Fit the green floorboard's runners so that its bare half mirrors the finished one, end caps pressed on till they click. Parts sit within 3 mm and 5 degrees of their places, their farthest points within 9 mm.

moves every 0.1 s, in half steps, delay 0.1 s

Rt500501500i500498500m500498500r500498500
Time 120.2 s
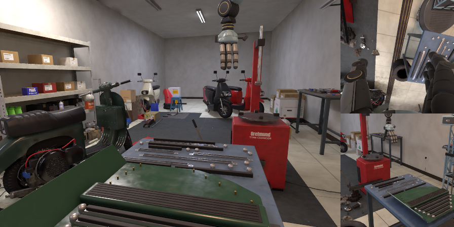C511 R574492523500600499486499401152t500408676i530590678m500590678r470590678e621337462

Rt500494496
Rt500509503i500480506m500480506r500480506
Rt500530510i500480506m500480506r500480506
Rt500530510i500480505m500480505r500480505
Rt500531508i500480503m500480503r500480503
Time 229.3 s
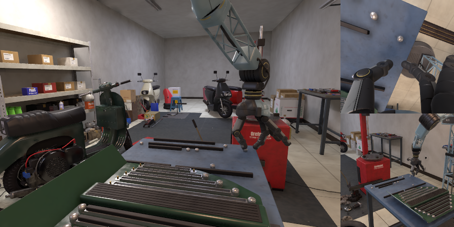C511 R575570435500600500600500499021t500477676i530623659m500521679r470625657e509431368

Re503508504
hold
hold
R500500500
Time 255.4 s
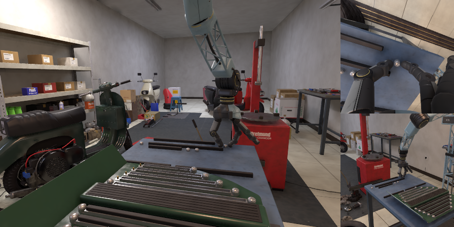C511 R559577463500600500600500499020t500477676i530624657m500521678r470625657e514430391

R500500500t500504500m500495500e499506493
hold
Rt500504500m500495500
Rt500501500m500498500
Rt500502499i500496504m500496498r500497502
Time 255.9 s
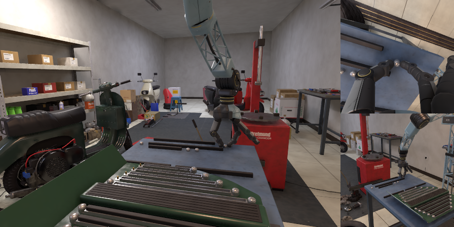C511 R559577463500600500600500499014t500480676i530624657m500517678r470625657e514430391

R500500500i500493506r500495504
Rt500504499i500493506m500495498r500494505
Rr500492506
Ri500496503r500492506
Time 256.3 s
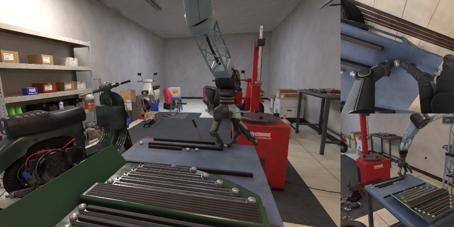C511 R559577463500600500600500499013t500480676i530618663m500516678r470620661e514430390

hold
R500498500i500496503r500495503
R500490500
R500476500i500497502
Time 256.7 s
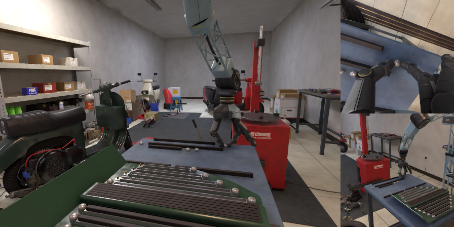C511 R559577463500600500600500499013t500481676i530615665m500517678r470612667e514430390

R496456498
R493440496e485456485
R481438485i500498501e483454473
R467448473
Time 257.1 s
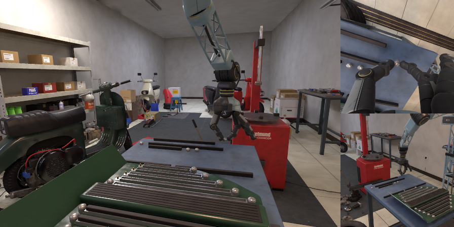C511 R558568462500600500600500499013t500481676i530612667m500517678r470610667e512424389

R446466457
R430482445e481466438
R417494435e481468429
R412498431e484474424
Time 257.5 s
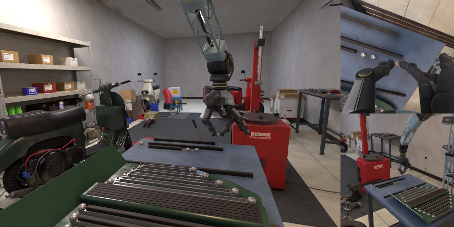C511 R547562453500600500600500499013t500481676i530610668m500517678r470610667e508415380

R410500432e487472430
R410500432e490474429
R410500432e493476433
R410500430e494474434
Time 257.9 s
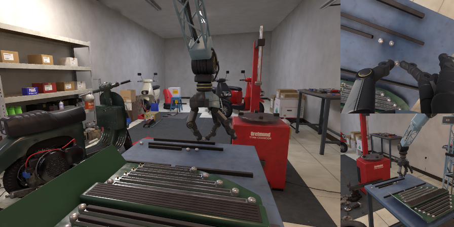C511 R529562440500600500600500499013t500481676i530610668m500517678r470610667e505410365

R410502430e497480437
R410498432e499480438
R410500432e501484439
R410500430e502486440
